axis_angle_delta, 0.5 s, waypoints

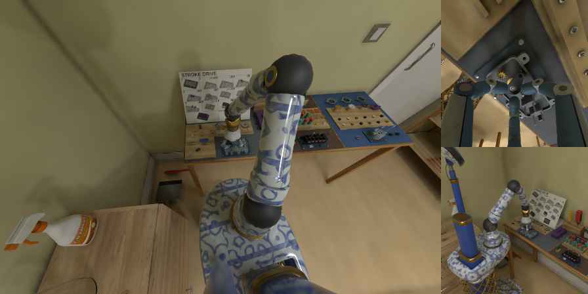R 440 -45 23, -5 -3 -100, 26 -97 2, 20, tips 0 -21 134, 17 11 133, -11 6 130. Base. Head -14 57. Camera 7 133 728, 52 -13 -84, -25 -97 0

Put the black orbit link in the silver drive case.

position: 0.0 0.1 -0.7; gripper: 0.5; thumb: 0.0 0.5 -0.3; index: -0.4 -0.7 -0.4; middle: 0.0 0.0 0.0
base: 0.0 0.0 0.0
head: -0.1 0.0
